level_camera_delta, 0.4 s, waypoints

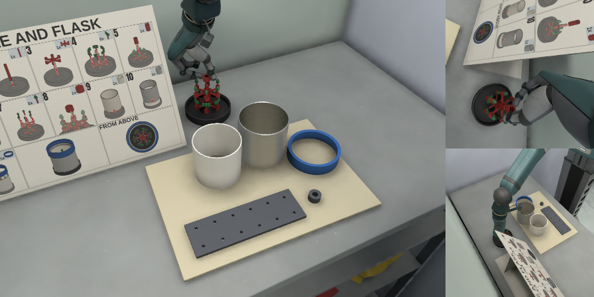R -58 475 702, 38 92 13, -90 33 27, 9, tips 20 13 126, 20 41 115, 6 34 78. Base. Camera 573, 0 72 70, 100 1 0

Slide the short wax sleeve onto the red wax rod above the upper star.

R498505499502492498491t500504500i499498499m500501499 B500500500
